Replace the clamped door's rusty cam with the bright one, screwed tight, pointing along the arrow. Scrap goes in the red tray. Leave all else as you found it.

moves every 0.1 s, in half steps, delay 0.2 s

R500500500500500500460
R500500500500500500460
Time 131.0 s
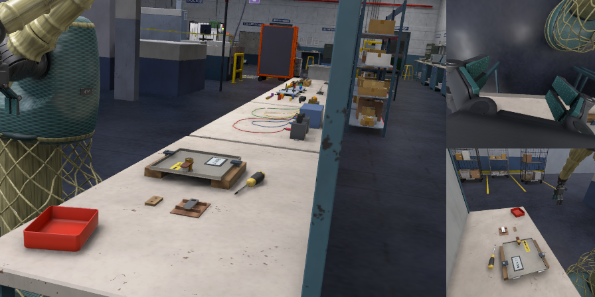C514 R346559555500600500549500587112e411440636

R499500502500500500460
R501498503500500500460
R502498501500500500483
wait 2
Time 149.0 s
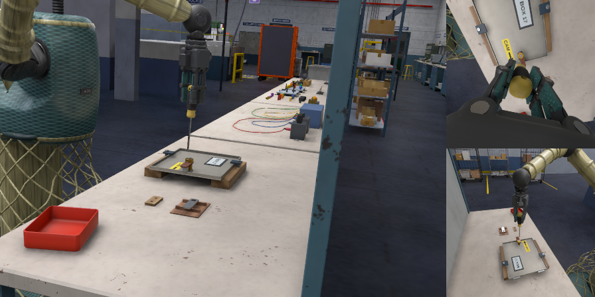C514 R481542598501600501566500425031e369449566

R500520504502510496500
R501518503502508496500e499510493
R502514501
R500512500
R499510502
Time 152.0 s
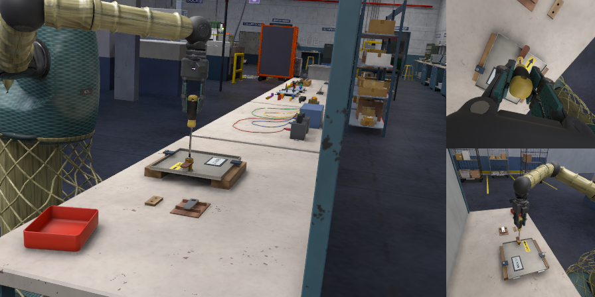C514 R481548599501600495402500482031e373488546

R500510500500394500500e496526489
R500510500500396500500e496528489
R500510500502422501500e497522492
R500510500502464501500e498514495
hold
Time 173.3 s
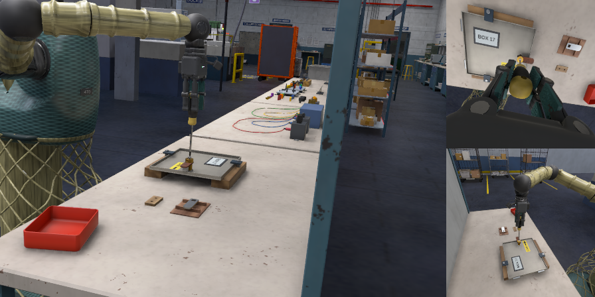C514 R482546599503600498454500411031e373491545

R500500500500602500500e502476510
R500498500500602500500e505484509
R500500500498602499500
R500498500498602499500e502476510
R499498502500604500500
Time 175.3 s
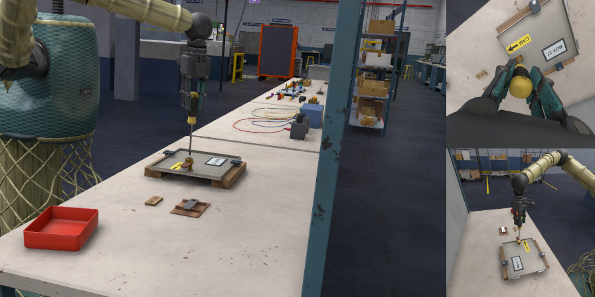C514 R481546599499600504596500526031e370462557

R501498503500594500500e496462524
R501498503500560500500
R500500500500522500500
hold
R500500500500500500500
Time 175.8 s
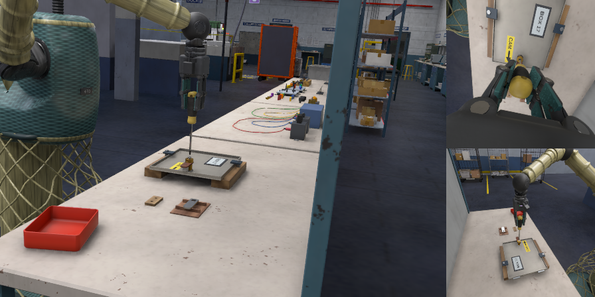C514 R481546599502600503592500461031e370455562

hold
hold
R499502502
R498506499
R498510499
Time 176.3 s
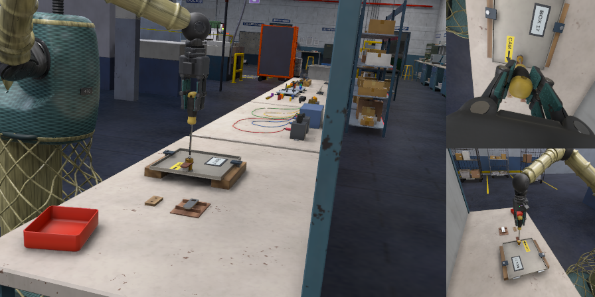C514 R481546599502600503592500461031e370455562

R500512500500496500500
R502508501500464500500e504524486
R500504500500426500500e504538476
R500504500502404501500e504544471
R500504500502394501500
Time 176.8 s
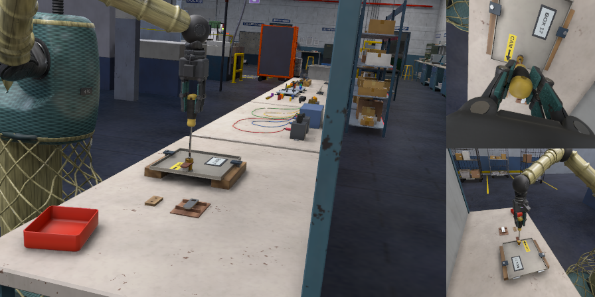C514 R481548599501600503599500488031e370459560

R500504500500390500500e506544476
R500504500500390500500
R501504498502392501500e507542479
R501504498502392501500
R500504500502390501500e506536483
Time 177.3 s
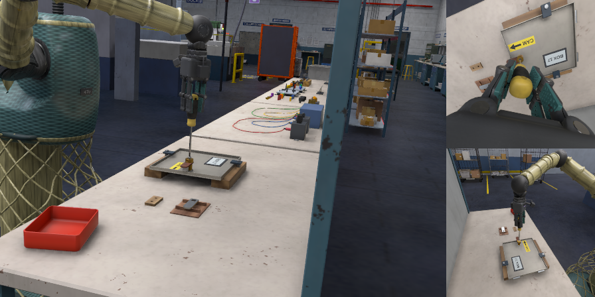C514 R481548599497600502564500577031e372469554

R500504500502392501500
R500504500502390501500e504534486
R500504500502390501500
R502504501502390501500e504532486
R502504501502390501500
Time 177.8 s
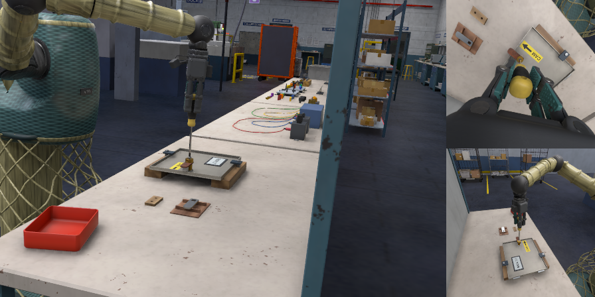C514 R481548599496600498468500595031e374476551

R502504501502392501500e499530487
R500504500502392501500
R500504500504394502500e496530485
R502504501502396501500
R501504503502394501500e497528488
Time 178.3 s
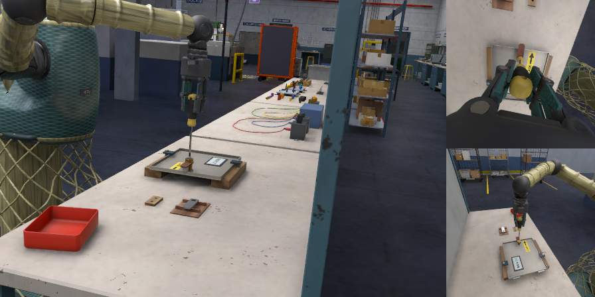C514 R481548599499600496403500524031e374483548

R501504503502396501500
R500504500502394501500e493530486
R500504500504396502500
R500504500504398502500e495528487
R499506502502402501500
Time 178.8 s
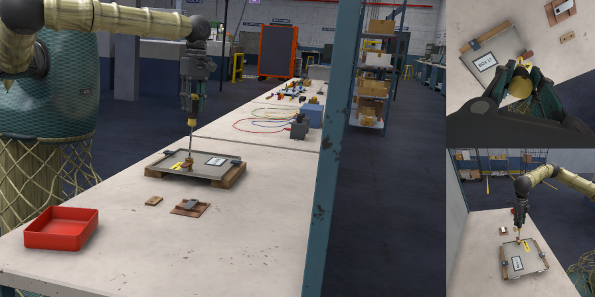C514 R481547599502600496426499433031e373489546

R501506503502434501500e497520492
R502506501502472501500
hold
R500506500
R499504502
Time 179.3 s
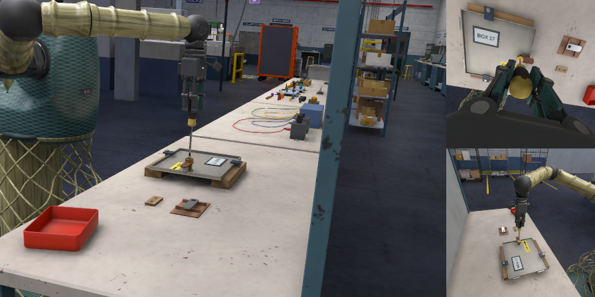C514 R481547599503600498466499406031e373492544

R499498502
R500488500500502500500
R500486500500534500500
R499490502500572500500e502486505
R499498502500594500500e504486506
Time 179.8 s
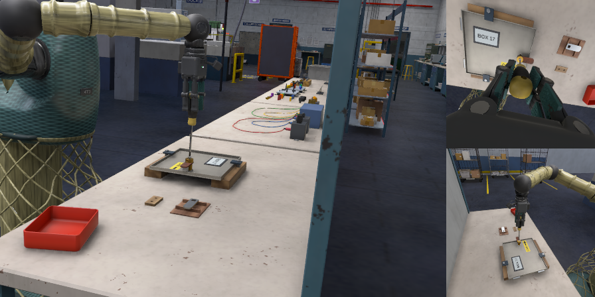C514 R481546599503600498457499410031e372490545

R500500500500602500500
R500498500500602500500e502476510
R500498500498602499500
R500500500498604499500e504480511
R500498500498604499500
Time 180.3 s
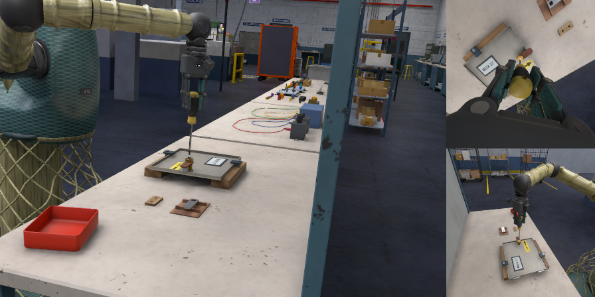C514 R481546599500600496402499481031e373485547

R500500500500604500500e502480510
R499498502500604500500e500480509
R499500502500608500500e500480509
R499498502500608500500
R500498500498608499500e496474509
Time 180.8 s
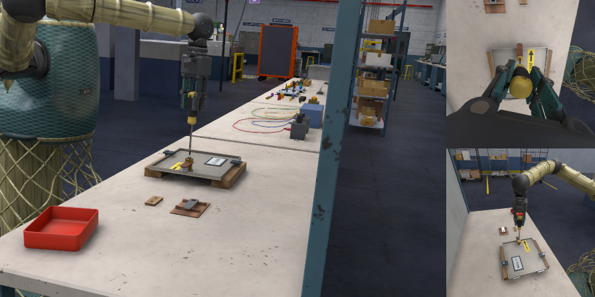C514 R481546599497600498430499571031e374479550

R498498499498606499500
R499498502500608500500e493474510
R499498502500608500500e493476510
R499500502500608500500e493474510
R499500502500608500500e492470512
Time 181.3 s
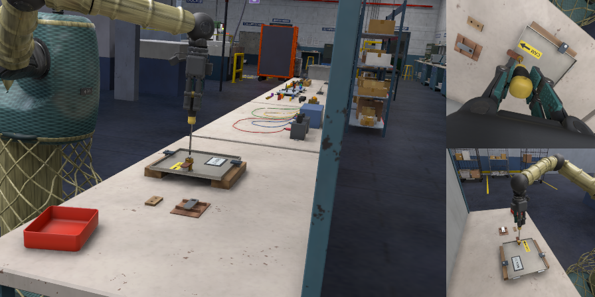C514 R481546599496600501524500597031e373472553

R499498502498608499500e492468514
R499498502498608499500
R500498500500608500500e491462520
R499498502500608500500e493462521
R499498502500604500500e494462524
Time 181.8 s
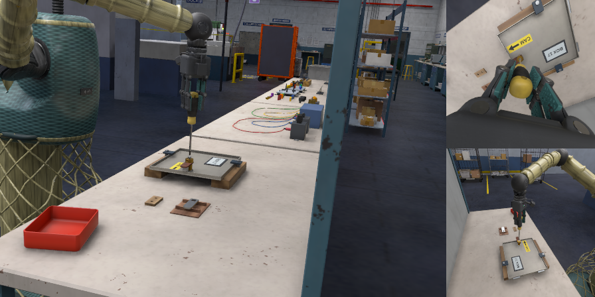C514 R481546599499600504595500531031e370462557

R502498501498600499500e495460526
R501498503500570500500
R499498502500530500500
hold
hold
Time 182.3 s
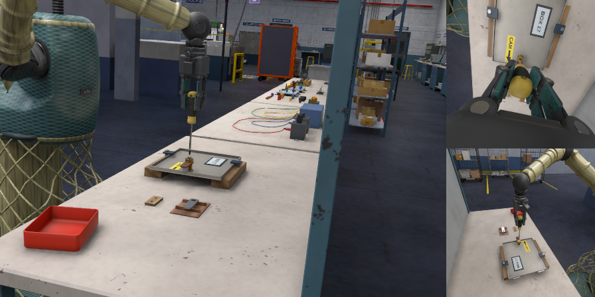C514 R481546599502600503592500461031e370454563

R502504501
R502508501
R502512501
R499510502500494500500
R499506502500460500500e502522486
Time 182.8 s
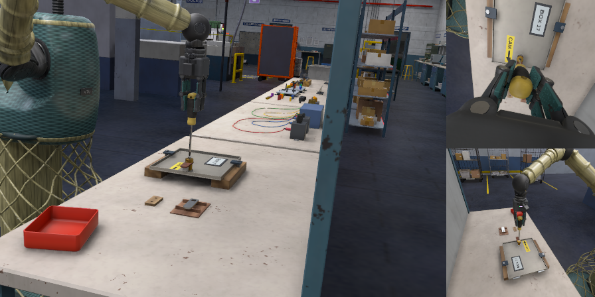C514 R481548599501600504592500462031e370455562

R500504500500422500500
R501506498500400500500e504544471
R500506500502394501500
R500506500501392498500e505544474
R500506500501390498500e505546474
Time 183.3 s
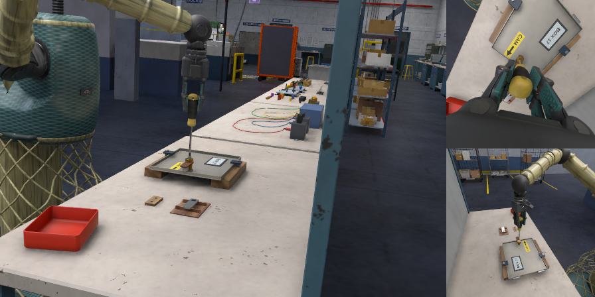C514 R481547599499600503596500528031e371462558

R501506498502390501500
R501506498502392501500e506538481
R501506498503390499500
R501506498503388499500e503536484
R500506500502390501500e505536485
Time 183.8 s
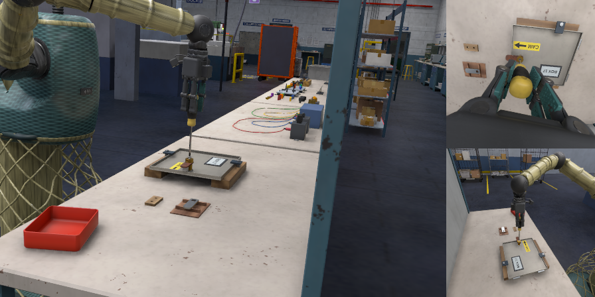C514 R481547599496600501526500596031e373472553

R502506501500392500500
R502506501502390501500e502532486
R500506500503390499500
R501506498503392499500e498530486
R503506499502392501500e498532486
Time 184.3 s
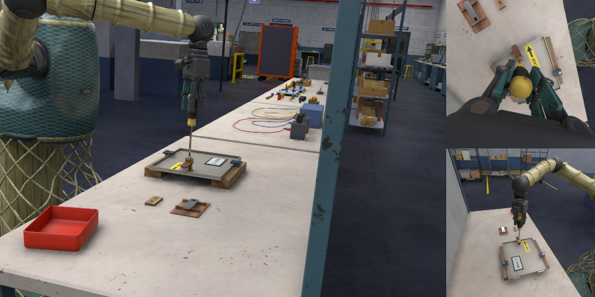C514 R481547599497600497432500573031e374479550

R502506501502394501500
R502506501502394501500e497526488
R501506503502396501500e496530485
R500506500502396501500
R500506500502394501500e493528486
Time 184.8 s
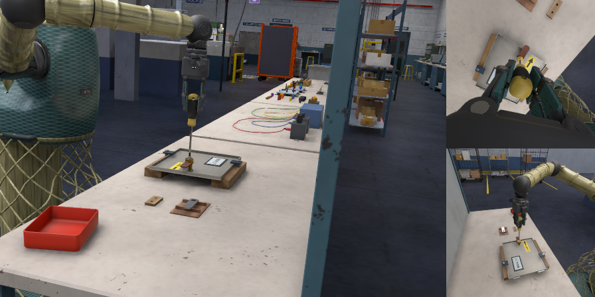C514 R481547599500600495401499484031e374485547

R500506500502394501500
R502506501502398501500e497530488
R502506501502404501500
R500506500502438501500
R500506500500476500500
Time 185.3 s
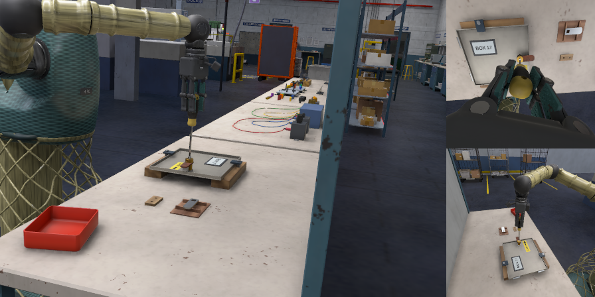C514 R481547599503600497456499410031e373491545

R500506500500494500500
hold
hold
R500496500
R500488500500508500500e498500499
R500488500500540500500e501494503
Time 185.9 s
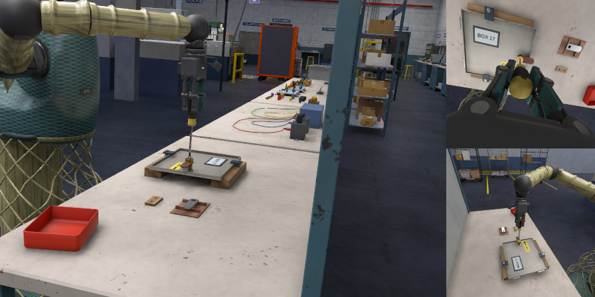C514 R481547599503600498466499406031e372491545

R500494500500576500500e501482507
R500498500500596500500e502476510
R500498500498604499500e502476510
R499498502498604499500
R499498502500602500500e504478511
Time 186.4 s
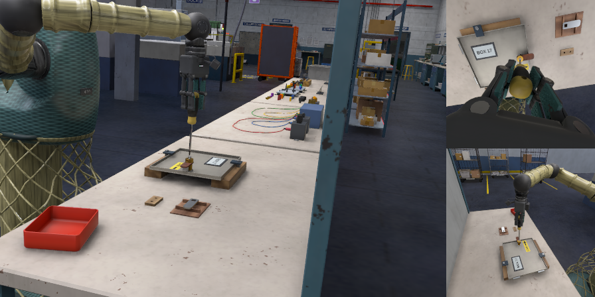C514 R481546598502600497419500441031e373487546

R500498500500602500500e503484508
R500500500500604500500
R499498502500604500500e502478510
R499498502498606499500
R499500502498606499500e500478511
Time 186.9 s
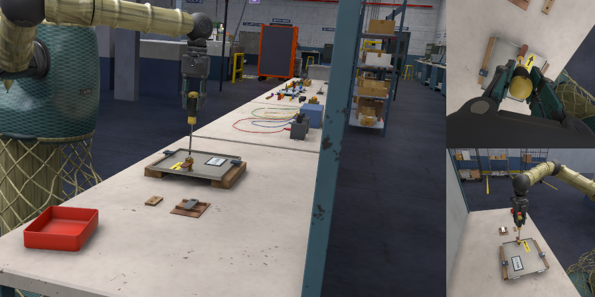C514 R481546598498600497406499533031e373481549

R500498500500608500500
R498500499500608500500e498478510
R500498500500608500500
R499500502500608500500e496476509
R499498502498608499500
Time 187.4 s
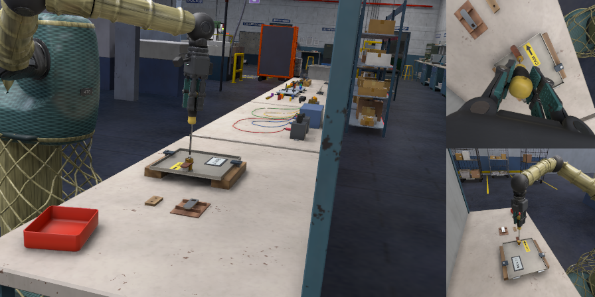C514 R481546598496600500478500598031e373474552

R499498502498608499500e492470512
R498498504500608500500
R499498502500608500500e492470514
R502498501500608500500
R500500500500608500500e492464518
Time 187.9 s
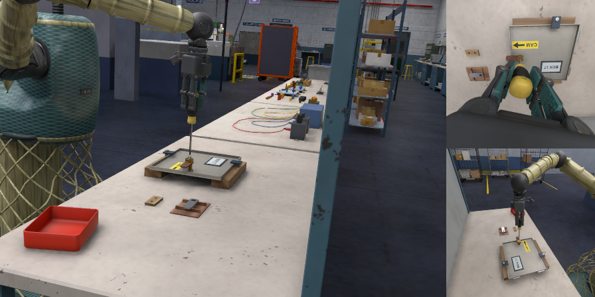C514 R481546599497600503571500570031e371465556

R499498502498606499500e491462520
R499498502498604499500
R501498503500596500500e495462526
R502498501500560500500
R500500500500522500500
